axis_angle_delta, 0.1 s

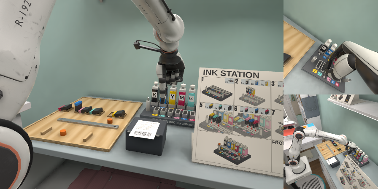R 712 -161 126, -1 -1 -100, 100 -2 -1, 22, tips 21 37 177, 22 97 178, 9 62 90, -14 59 80, -31 60 73. Base. Camera -72 -251 347, 93 23 -28, 24 -97 2

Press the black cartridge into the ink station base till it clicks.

position: 0.5 -2.9 -1.8; rotation: -0.29 -0.60 -0.74 1.0; gripper: 0.7; thumb: 0.1 0.9 -0.2; index: 0.1 -1.1 -0.2; middle: 0.0 0.1 -0.1; ring: -0.1 0.2 -0.1; little: 0.1 0.0 0.0
base: 0.0 0.0 0.0
